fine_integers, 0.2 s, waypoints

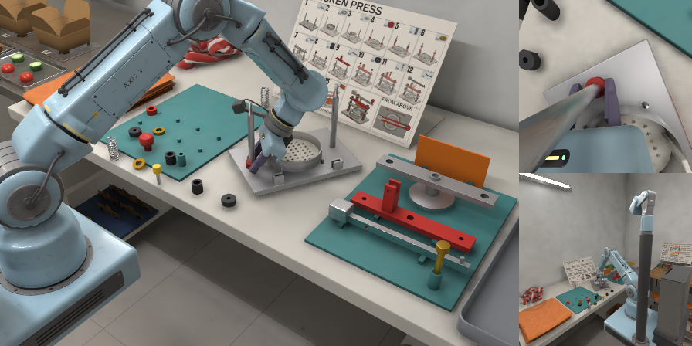R 527 -106 883, -40 41 -82, 72 70 0, 34. Base. Camera -251 -755 1580, 63 51 -59, 62 -78 -2
52671,-10603,88296,-9937,-23611,-3170,3411,0,0,0

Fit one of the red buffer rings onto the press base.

52795,-10760,88696,-9943,-23541,-3041,3411,0,-2,0
